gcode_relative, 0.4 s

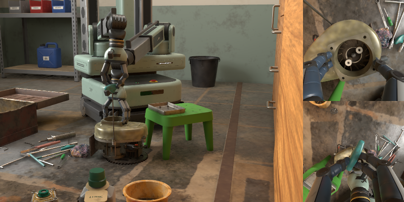R 624 -353 339, 5 -11 -99, -58 -81 6, 12, tips 0 -16 146, 12 19 147, -12 7 145. L 528 -313 166, 11 -15 -98, -88 -47 -3, 88, tips 0 53 145, 12 -54 146, -12 -51 145. Camera 1989 -900 585, -87 45 -21, 46 89 0

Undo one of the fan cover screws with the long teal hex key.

T1 G91 G1 X-0.9 Y-2.2 Z-0.1 A1.3 B2.2 C11.0 S0.0
T1 M100 (index) 0.0 1.0 0.4
T1 M100 (middle) 0.0 1.9 1.1
T2 G91 G1 X-0.6 Y-0.6 Z0.0 A-0.2 B-0.2 C-2.1 S72.6
